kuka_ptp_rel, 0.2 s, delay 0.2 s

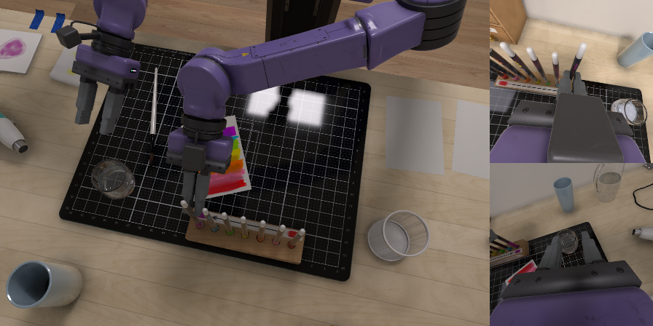R joints 161 40 13 127 -123 -46 -60, 579 -291 933, 84 -12 -53, -14 -99 0, 39. L joints 104 -3 75 66 -101 -79 105, 679 -82 912, 80 3 -61, 3 -100 0, 8. Torso joints 601. Base. Camera 791 46 1499, -33 -10 -94, -24 97 -2

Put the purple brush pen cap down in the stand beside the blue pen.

R: PTP_REL {A1 0.12, A2 0.04, A3 -0.05, A4 0.10, A5 0.00, A6 -0.04, A7 0.01}
L: PTP_REL {A1 -0.22, A2 0.11, A3 -0.46, A4 0.41, A5 -0.43, A6 0.34, A7 0.55}
L: GRIP(0.4)
